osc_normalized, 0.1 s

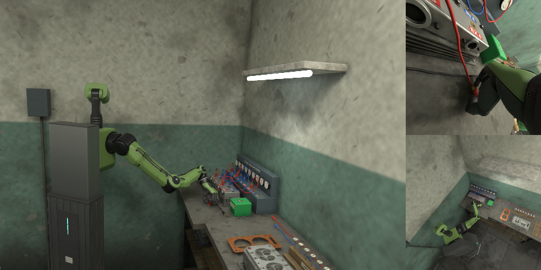R 397 -576 801, -28 4 -96, -18 -98 1, 13, tips 18 27 107, 18 67 108, 6 44 75, -10 40 66. Base. Camera -1133 -1007 1513, 94 31 -16, 32 -95 5

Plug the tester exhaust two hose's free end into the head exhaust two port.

[0.000, 0.000, 0.003, 0.000, 0.000, 0.000, 0.85, 0.000, 0.016, 0.000, 0.000, -0.016, 0.000, 0.000, 0.000, 0.000, 0.000, 0.000, 0.000, 0.000, 0.000, 0.000]
